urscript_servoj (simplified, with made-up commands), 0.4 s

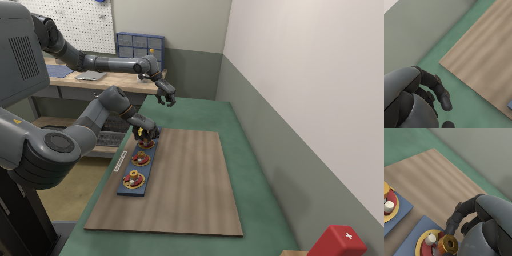R joints 52 13 -86 100 12 -91 100, 438 146 50, 3 1 -100, 100 1 3, 10, tips 16 28 107, 25 63 109, 6 45 64, -13 42 57. L joints -11 59 2 119 56 -60 4, 500 387 109, 0 0 -100, -96 29 0, 5, tips 17 -31 107, 25 -62 109, 6 -43 74, -13 -40 67. Torso joints 744. Base. Camera 558 -513 512, 8 86 -51, 99 -4 10
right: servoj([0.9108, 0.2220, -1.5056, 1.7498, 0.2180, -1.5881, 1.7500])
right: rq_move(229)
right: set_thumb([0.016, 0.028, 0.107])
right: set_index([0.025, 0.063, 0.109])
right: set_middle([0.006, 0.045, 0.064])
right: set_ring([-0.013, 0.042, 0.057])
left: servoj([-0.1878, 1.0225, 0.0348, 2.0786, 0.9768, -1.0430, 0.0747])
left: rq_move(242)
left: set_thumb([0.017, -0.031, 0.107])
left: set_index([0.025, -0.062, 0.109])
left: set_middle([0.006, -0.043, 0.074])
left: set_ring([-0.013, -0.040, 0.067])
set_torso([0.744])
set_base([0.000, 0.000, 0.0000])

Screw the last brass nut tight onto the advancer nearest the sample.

right: servoj([0.9102, 0.2170, -1.5049, 1.7438, 0.2179, -1.5989, 1.7505])
right: rq_move(231)
right: set_thumb([0.016, 0.027, 0.107])
right: set_index([0.025, 0.063, 0.110])
right: set_ring([-0.014, 0.041, 0.057])
left: set_thumb([0.017, -0.031, 0.108])
left: set_index([0.025, -0.061, 0.109])
left: set_middle([0.006, -0.043, 0.075])
set_base([0.000, 0.000, 0.0004])
